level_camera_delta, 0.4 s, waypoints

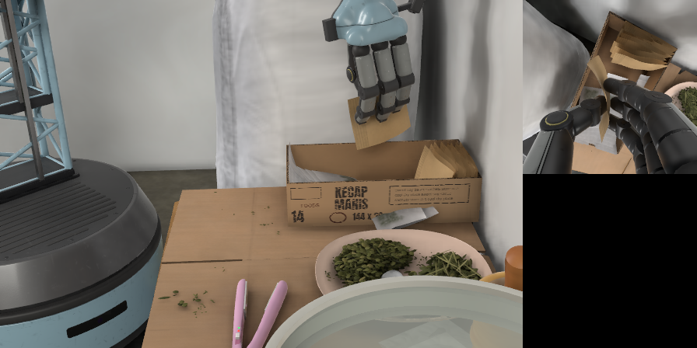R 163 361 1053, 15 99 -1, 34 -6 -94, 0, tips 0 -13 176, 30 -1 177, 0 10 180, -30 1 177. Camera 519, -2 41 91, 100 5 0

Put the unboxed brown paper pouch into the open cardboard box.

R512505508500502500500t500508497i500500500m500491497r500500500
